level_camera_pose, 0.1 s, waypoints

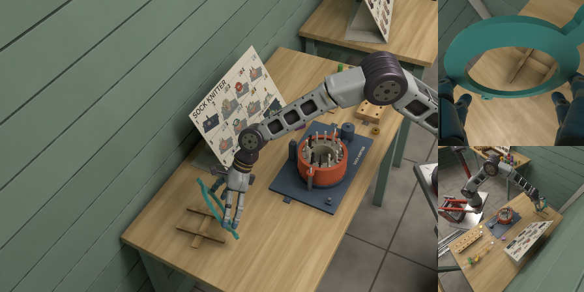R -112 1214 890, -43 83 -35, -24 27 93, 126, tips 18 -85 141, 18 88 139, -18 74 146, -18 -74 146. Camera 1335, -7 72 69, 99 10 0
R472803473457583465476527593126t500500500i500500500m500500500r500500500

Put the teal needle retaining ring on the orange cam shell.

R475805472458583463503542591126t500523508i500463512m500475505r500524505
